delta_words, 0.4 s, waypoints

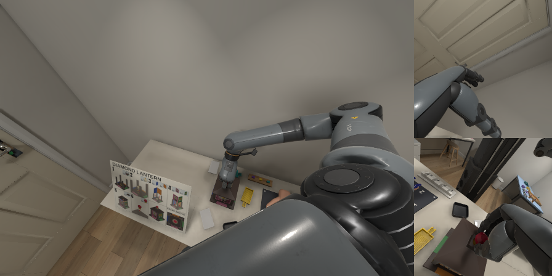R 104 674 277, 1 100 1, -36 1 -93, 22, tips 16 25 123, 25 63 124, 6 64 124, -13 42 57. L -523 219 45, 16 -5 99, 95 -25 -16, 96, tips 17 13 122, 29 -106 123, 6 -107 125, -18 -107 121. Base. Head -23 51. Camera 1666, 0 78 63, 100 0 0

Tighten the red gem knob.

R left 2 down 5 near 3 cw 47 close 15t503521494i499493498m500492497r500501499 L right 0 B500500500
